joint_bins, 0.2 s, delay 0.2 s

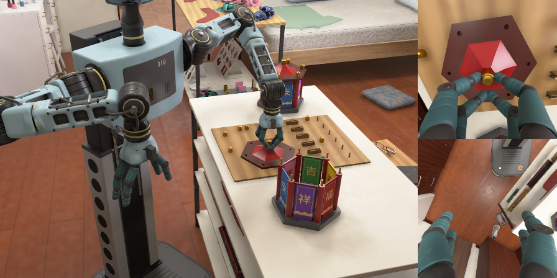R joints 121 72 -105 122 105 -97 -40, 386 -275 314, 0 0 -100, 0 100 0, 112, tips 19 -66 131, 19 66 131, -19 66 131, -19 -66 131. L joints 62 104 -99 128 -109 57 76, 270 411 63, 0 0 -100, 68 73 0, 16, tips 19 17 130, 19 -16 131, -19 -6 130, -19 6 130. Torso joints 732. Base. Camera 1118 -829 979, -58 63 -51, 74 68 -1

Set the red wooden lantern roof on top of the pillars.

128 128 128 128 128 128 128 255 128 128 128 128 128 128 128 128 128 128 128 128 132 136 136 135 136 137 124 0 128 128 128 128 128 128 128 128 128 128 128 128 128 128 128 128
